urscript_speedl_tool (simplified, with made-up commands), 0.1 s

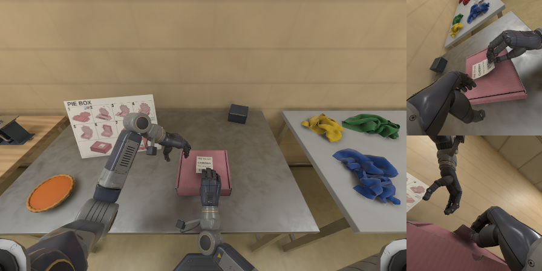R 6 555 329, -6 34 94, 8 -93 35, 0, tips 14 43 123, 20 53 125, 4 53 124, -12 51 120, -27 51 110. L -113 522 388, -5 100 -2, -94 -5 -34, 60, tips 15 -9 124, 21 -84 126, 4 -85 125, -12 -85 121, -27 -87 109. Base. Head 0 45. Camera 653, 0 71 71, 100 0 0

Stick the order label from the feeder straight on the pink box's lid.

right: speedl(in_tool([0.000, 0.000, 0.000, 0.00, 0.00, 0.00]), a=5)
right: rq_move(255)
right: set_thumb([0.000, 0.000, 0.000])
right: set_index([0.000, 0.000, 0.000])
right: set_middle([0.000, 0.000, 0.000])
right: set_ring([0.000, 0.000, 0.000])
right: set_little([0.000, 0.000, 0.000])
left: speedl(in_tool([0.057, -0.165, 0.038, 0.00, 0.00, 0.00]), a=5)
left: rq_move(95)
left: set_thumb([0.000, 0.000, 0.000])
left: set_index([0.000, 0.000, 0.000])
left: set_middle([0.000, 0.000, 0.000])
left: set_ring([0.000, 0.000, 0.000])
left: set_little([0.000, 0.000, 0.000])
set_base([0.000, 0.000, 0.00])
set_head([0.00, 0.00])
